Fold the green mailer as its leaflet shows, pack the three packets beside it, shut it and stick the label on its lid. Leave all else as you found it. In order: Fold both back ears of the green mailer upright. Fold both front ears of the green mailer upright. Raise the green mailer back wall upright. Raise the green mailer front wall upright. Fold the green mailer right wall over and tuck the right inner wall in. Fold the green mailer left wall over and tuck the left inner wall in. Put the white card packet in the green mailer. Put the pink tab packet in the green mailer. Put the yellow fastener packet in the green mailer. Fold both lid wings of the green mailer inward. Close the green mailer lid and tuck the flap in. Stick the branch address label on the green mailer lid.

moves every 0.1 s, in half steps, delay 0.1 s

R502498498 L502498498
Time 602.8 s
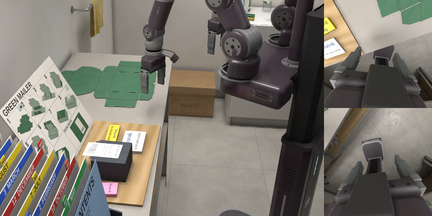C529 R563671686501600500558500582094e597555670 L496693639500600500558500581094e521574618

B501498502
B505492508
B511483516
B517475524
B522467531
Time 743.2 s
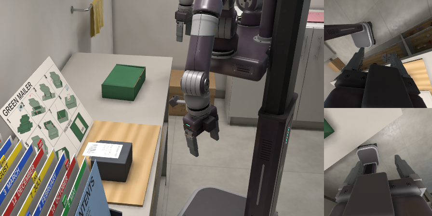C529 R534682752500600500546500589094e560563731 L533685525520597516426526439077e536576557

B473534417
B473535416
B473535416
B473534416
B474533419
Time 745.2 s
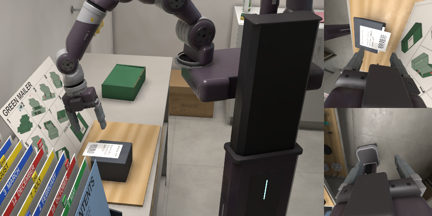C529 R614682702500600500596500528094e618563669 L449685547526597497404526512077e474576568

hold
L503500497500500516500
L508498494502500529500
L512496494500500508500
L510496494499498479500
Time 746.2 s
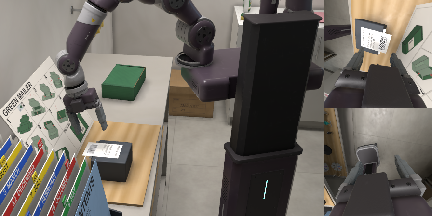C529 R613682702500600500596500528094e617563669 L450686545526596497404526511077e475576567

hold
hold
hold
L502498502
L503498503
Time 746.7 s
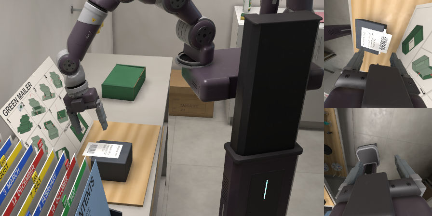C529 R614682702500600500596500528094e617563669 L450685545526597497404526511077e475576567

hold
hold
hold
L502534490500502500500
L504566482
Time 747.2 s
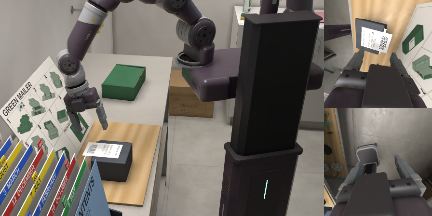C529 R614682702500600500596500528094e617563669 L450686545526597497404526511077e475576567

L509570486
L512554492
L515540497
L516528500
L515512499
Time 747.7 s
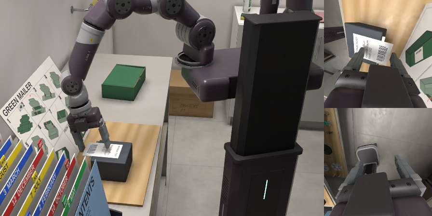C529 R614682702500600500596500528094e618563669 L452701543526596497404526512077e471587563

L511494498
L508482500
L510480500
L510480500
L509482498
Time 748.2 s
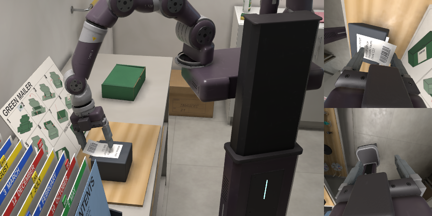C529 R614682702500600500596500528094e618563669 L455700543526597497404526512077e472585562

L506488499
hold
hold
hold
L496498501500500500483
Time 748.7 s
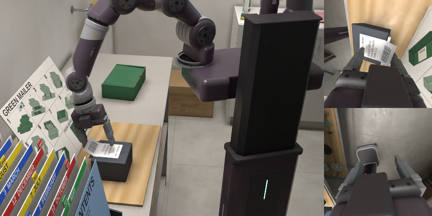C529 R614682702500600500596500528094e617563669 L455698542526596497404526512077e473584563

L489498502500500500463
L487500503
L487500501500500500480
L489500502
L491498502500500502480
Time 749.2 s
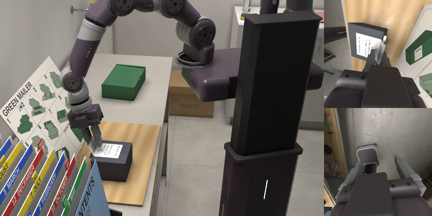C529 R614682702500600500596500528094e618563669 L452698543526596497404526512020e472585563

L493496503
L492496500
L496500501
hold
hold
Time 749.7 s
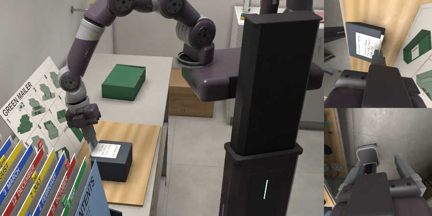C529 R614682702500600500596500528094e618563669 L450698543526597497404526512000e471585563

hold
hold
L504498501500500500500
L503496503
hold
hold
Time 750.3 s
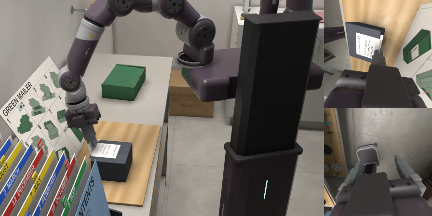C529 R614682702500600500596500528094e618563669 L450698543526597497404526512000e471585563

hold
hold
L511486498502500502500
L521470497501500504500
L536452496501500504500
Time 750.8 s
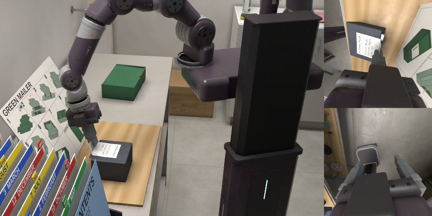C529 R613682702500600500596500528094e618563669 L451696543524597497404525512000e472584564

L544438496501500504500
L548430496501500506500
L546430496501500506500
L540430495500500508500
L531434497500500508500
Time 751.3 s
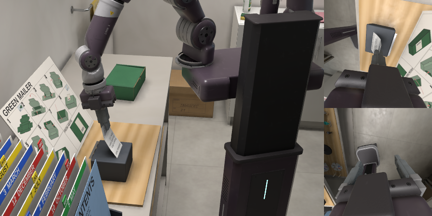C529 R614682702500600500596500528094e617563669 L462680542518598498403519512000e484568565

L519458498
L508484500
hold
hold
hold
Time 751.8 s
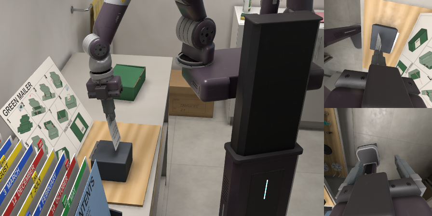C529 R614682702500600500596500528094e618563669 L465673541515599498402516513000e492561567

hold
L500498498
L500498498
hold
hold
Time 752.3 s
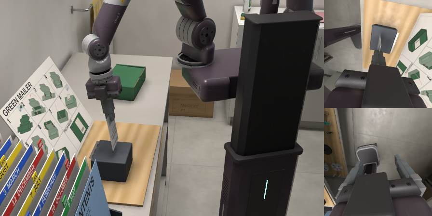C529 R614682702500600500596500528094e618563669 L465673541516599498402516513000e491561567

L501486525502512500500
L497476549502526498500
L496478571502540498500
L495486587502550498500
L493492605502558498500
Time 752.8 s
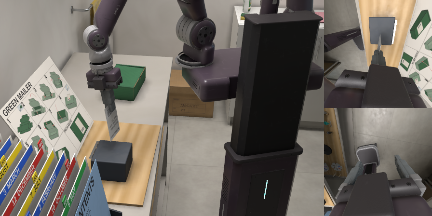C529 R614682702500600500596500528094e617563669 L464669552516599495407516534000e492558573

L492496615503566497500
L491498621505570497500
L489500623505570497500
L489500623505568497500
L491500623505568497500
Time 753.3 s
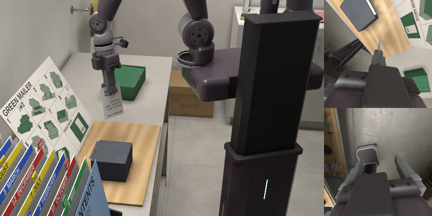C529 R614682702500600500596500528094e617563669 L461669583513598487444518581000e493554591

L492502625505570497500
L494502626504570499500
L497502624504570501500
L499504625503570503500
L500504625503572503500
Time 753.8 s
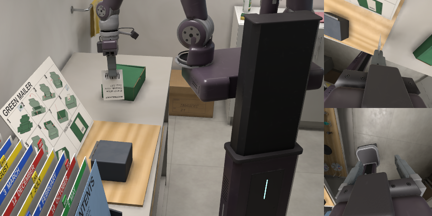C529 R614682703500600500596500528094e617563669 L460669616505598482503518598000e493555609

L500504625503572505500
L500504625501572506500
L503506624501572506500
L502506626500572508500
L502506626500570510500
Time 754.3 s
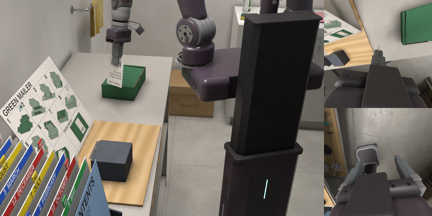C529 R614682703500600500596500528094e617563669 L460671649489598484561520576000e497559627

L504508626497570512500
L504508626497570512500
L504510626497572514500
L506512620496570516500
L504514608498562516500
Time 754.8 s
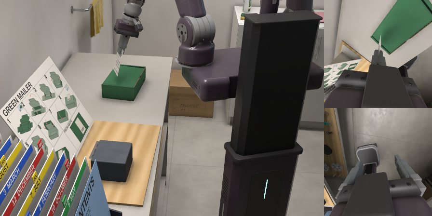C529 R614682703500600500596500528094e617563669 L461673682470595493592531524000e502566644

L504514593499554512500
L503514577500546510500
L502514562502538511500
L502508535503522507500
L501502513
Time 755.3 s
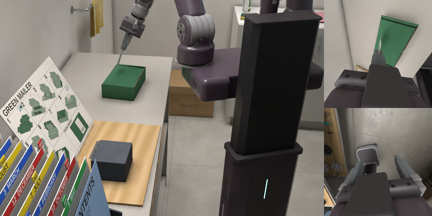C529 R614682703500600500596500528094e618563669 L462677703460592506590540485000e505575654

hold
hold
hold
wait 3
L499498496
hold
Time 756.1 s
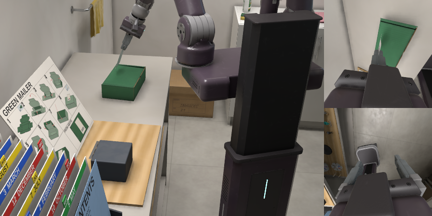C529 R614682703500600500596500528094e618563669 L462677704460591507590541484000e505576654

hold
hold
L484520496500502500500
L471538493500504500500
L479538493500504500500
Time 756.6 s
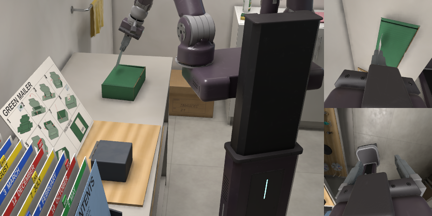C529 R614682702500600500596500528094e618563669 L460680704460591507590541483000e504577655

L497528495
L520522494
L537522492
L543530489
L541538491
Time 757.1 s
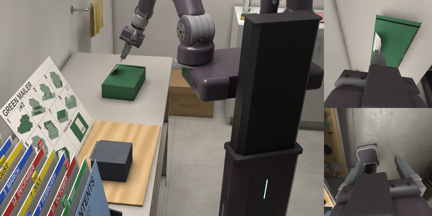C529 R614682702500600500596500528094e618563669 L463688702460591508589541482000e503582656

L535546491
L528548492
L520538494
L511524496500500500516
L502510498
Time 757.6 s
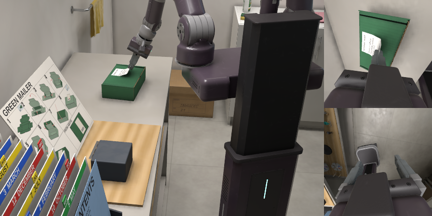C529 R614682703500600500596500528094e618563669 L470699701460591508589541482000e507588659

L500502498
hold
L505496497
L526488494
L546482488
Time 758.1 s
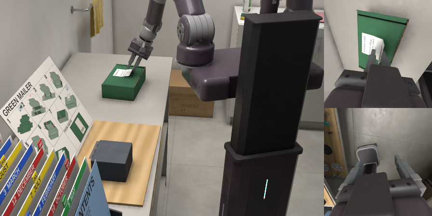C529 R614682703500600500596500528094e618563669 L471700701460591508589541482016e507590660

L537486490
hold
L502498498
hold
hold
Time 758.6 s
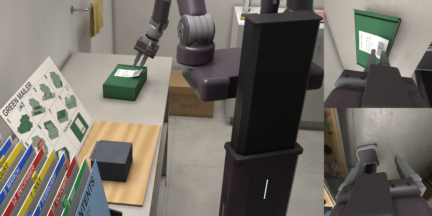C529 R614682703500600500596500528094e618563669 L477698700460591508589541482016e511587659

hold
L481508502497500479540
L459516507491498459540
L446522512491498451540
L452522514493500451526
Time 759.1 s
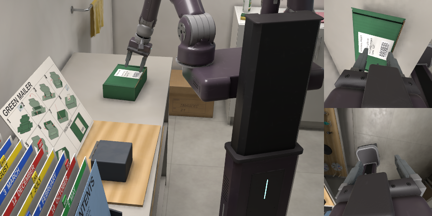C529 R614682702499600500596500528094e618563669 L472700701477597503596523481056e504587661

L473522510498502465500
L493522503500502484500
L504520499501502496500
L504514499500500498500
L502506498
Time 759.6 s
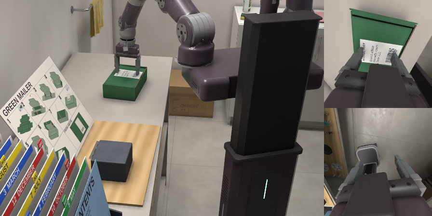C529 R614682702500600500596500528094e618563669 L467706703499600500598501480082e492597661

hold
hold
L500506498501500506500
L502506498502500511500
L503494497501502504500
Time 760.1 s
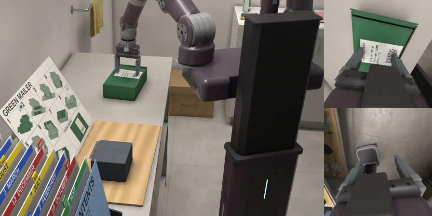C529 R614682702500600500596500528094e617563669 L467706703495600501598505481082e492598661

L503484497499502496464
hold
L500494500500500498500
L503510497501500496500
L503518497499500494500
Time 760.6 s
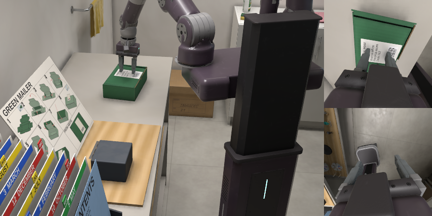C529 R614682703500600500596500528094e618563669 L467705703497600501598503480046e492596661

L500514498500500502500
L500506500502500511500
L500494500501500506500
L502484498501500496464
L500484500
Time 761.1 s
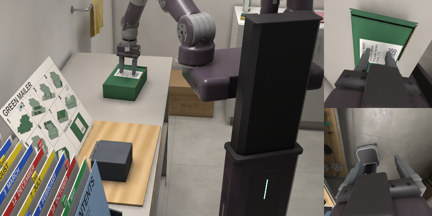C529 R614682703500600500596500528094e617563669 L467706703495600501598505480044e493597662

L500494498500500498500
L501510496499500496500
L503518497
L500514498500500502500
L500508500502500511500
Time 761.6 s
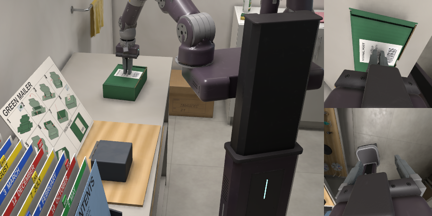C529 R614682702500600500596500528094e618563669 L467707702498600501598502480009e491598661

L502506500502500509500
L502508498501500504500
hold
hold
hold
L512466484500500500540
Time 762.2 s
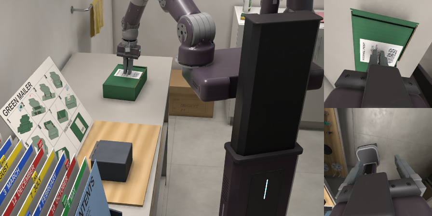C529 R614682702500600500596500528094e617563669 L467707703493600501598507480009e493597662

L522426466500500500540
L536410442502500500540
L547420420500500500540
L552428413498500500540
L549436419498500500514
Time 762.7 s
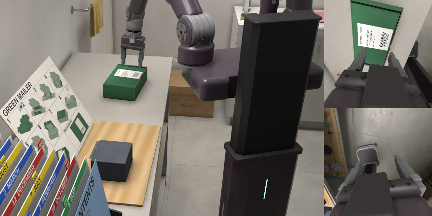C529 R614682703500600500596500528094e618563669 L473691692493600502598508480080e498578654

L532460450
L513484480
hold
hold
hold
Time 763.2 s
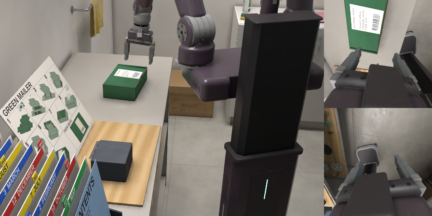C529 R614682703500600500596500528094e617563669 L480683681493600502598507480094e503567646

hold
hold
hold
hold
hold
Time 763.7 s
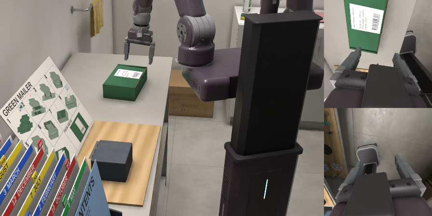C529 R614682702500600500596500528094e618563669 L480683681493600501598507480094e503567646

hold
hold
hold
hold
hold
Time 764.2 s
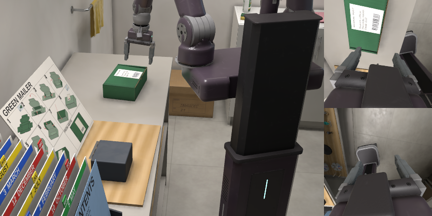C529 R614682703500600500596500528094e618563669 L480683681493600501598507480094e503567646

done
